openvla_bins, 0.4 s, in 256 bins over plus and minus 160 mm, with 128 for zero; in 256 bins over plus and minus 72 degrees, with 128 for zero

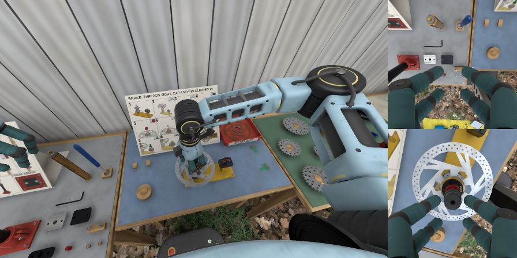R -12 117 497, 0 66 75, 57 62 -54, 31, tips 19 -23 131, 19 24 131, -19 23 131, -19 -23 131. L -410 66 317, 0 66 75, 98 -16 14, 24, tips 19 20 131, 19 -20 131, -19 -20 131, -19 20 131. Base. Camera 1382, 0 -66 -76

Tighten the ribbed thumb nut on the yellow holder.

139 131 125 128 72 64 71 128 128 128 128 128 128 128 128 128 128 128 128 128 128 128 128 128 128 54 128 128 128 128 128 128 128 128 128 128 128 128 128 128 128
